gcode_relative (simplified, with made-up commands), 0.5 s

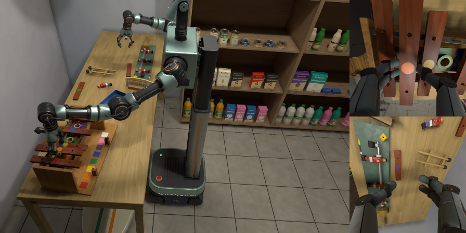R 458 -474 256, 19 -11 -98, 97 19 16, 47, tips 0 -33 145, 12 31 147, -12 32 147. L 615 529 223, 0 0 -100, -9 -100 0, 31, tips 0 25 145, 12 -23 146, -12 -23 146. Base. Camera 84 1385 1260, -2 -74 -67, -100 -3 5

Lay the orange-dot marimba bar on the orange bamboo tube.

T1 G91 G1 X0.0 Y0.0 Z0.0 A0.0 B0.0 C0.0 S47.3
T2 G91 G1 X0.1 Y0.3 Z-17.2 A0.0 B0.0 C-0.1 S17.1
T2 M100 (thumb) 0.0 12.2 3.8
T2 M100 (index) 0.0 -8.9 2.2
T2 M100 (middle) 0.0 -9.5 2.6
